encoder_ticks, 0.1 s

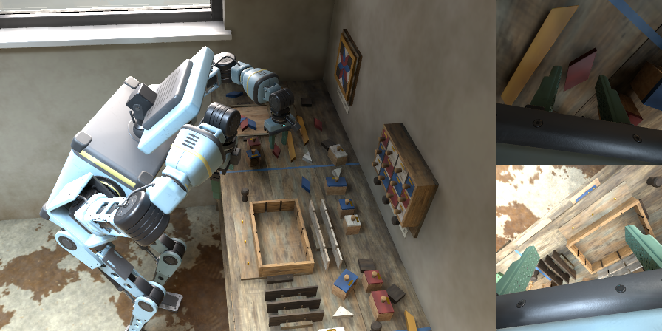R joints 159 27 -86 95 -53 107 -106, 418 -108 313, 0 0 -100, 0 100 0, 110. L joints -44 109 78 108 95 -91 -9, 470 401 50, 0 0 -100, -71 -70 0, 44. Torso joints 351. Base. Camera 719 -977 1211, -19 71 -68, 96 27 2
3859,2360,1068,3123,1443,3265,843,110,1547,3284,2939,3277,3130,1012,1945,44,351,0,0,2048

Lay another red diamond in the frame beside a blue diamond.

3858,2359,1068,3123,1443,3265,842,110,1534,3283,2925,3280,3119,1035,1940,44,351,0,0,2048
